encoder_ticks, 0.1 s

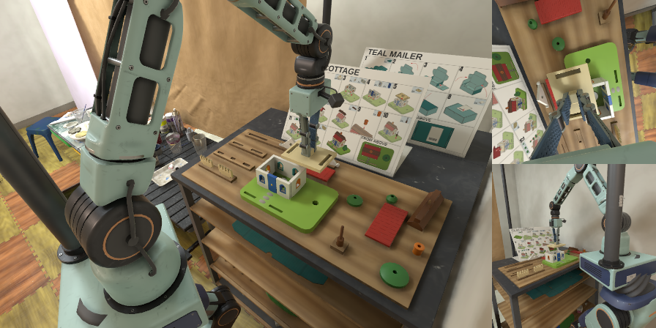R joints -18 27 -1 98 1 54 86, 510 150 156, 1 0 -100, -93 -36 -2, 17. Torso joints 309. Base. Camera 113 -353 598, 30 74 -61, 89 -45 -11
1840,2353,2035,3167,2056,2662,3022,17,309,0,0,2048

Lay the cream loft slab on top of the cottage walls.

1797,2302,2042,3239,2053,2646,3071,0,309,0,0,2048
